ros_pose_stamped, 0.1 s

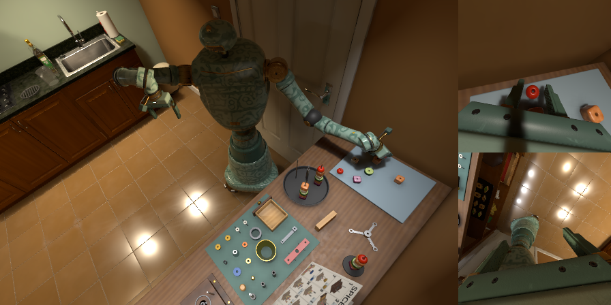R 365 -240 1280, 0 0 -100, 0 -100 0, 110. L 280 778 922, -28 64 -71, 91 41 0, 41. Base. Camera 1042 301 1980, -55 -24 -80, -16 97 -19
right_pose: {position: {x: 0.3648, y: -0.2402, z: 1.2802}, orientation: {x: -1.000, y: 0.000, z: 0.002, w: 0.000}}
right_gripper: {position: 0.1100}
left_pose: {position: {x: 0.2800, y: 0.7783, z: 0.9223}, orientation: {x: -0.504, y: -0.777, z: -0.206, w: 0.317}}
left_gripper: {position: 0.0415}
base: {forward: 0.0000, left: 0.0000, turn_left: 0.000}

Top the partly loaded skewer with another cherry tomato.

right_pose: {position: {x: 0.3648, y: -0.2403, z: 1.2802}, orientation: {x: -1.000, y: 0.000, z: 0.002, w: 0.001}}
left_pose: {position: {x: 0.2800, y: 0.7774, z: 0.9169}, orientation: {x: -0.505, y: -0.776, z: -0.205, w: 0.317}}
base: {forward: 0.0001, left: 0.0000, turn_left: 0.000}
